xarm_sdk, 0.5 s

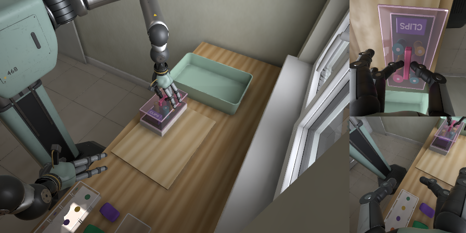R 424 -158 253, -38 68 -63, 87 49 1, 52, tips 0 -35 145, 23 103 129, 0 34 146, -23 101 131. L 487 322 159, 7 0 -100, -99 11 -7, 12, tips 0 15 144, 23 -78 145, 0 -15 146, -23 -77 145. Base. Camera 859 -334 923, -27 58 -77, 88 47 4
right.set_servo_cartesian([423.7, -157.7, 253.0, 179.3, -51.0, 120.1])
right.set_gripper_position(352)
right.move_thumb(0.0, -35.5, 144.6)
right.move_index(23.0, 103.0, 128.7)
right.move_middle(0.0, 34.4, 146.2)
right.move_ring(-23.0, 100.8, 130.9)
left.set_servo_cartesian([486.7, 322.1, 159.3, -175.8, 0.5, -96.2])
left.set_gripper_position(80)
left.move_thumb(0.0, 14.5, 143.6)
left.move_index(23.0, -77.7, 144.8)
left.move_middle(0.0, -15.0, 146.2)
left.move_ring(-23.0, -77.4, 145.1)
base.move(0.0, 0.0, 0.0)

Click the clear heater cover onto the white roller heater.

right.set_servo_cartesian([423.7, -157.9, 252.8, 179.2, -51.1, 120.1])
right.set_gripper_position(359)
right.move_thumb(0.0, -36.4, 144.6)
right.move_index(23.0, 102.9, 128.7)
right.move_middle(0.0, 34.6, 146.3)
right.move_ring(-23.0, 102.9, 129.4)
left.set_servo_cartesian([485.2, 324.8, 205.0, -175.8, 0.6, -96.3])
left.set_gripper_position(275)
left.move_thumb(0.0, 31.9, 145.1)
left.move_index(23.0, -93.0, 136.3)
left.move_middle(0.0, -29.4, 146.5)
left.move_ring(-23.0, -95.7, 135.5)
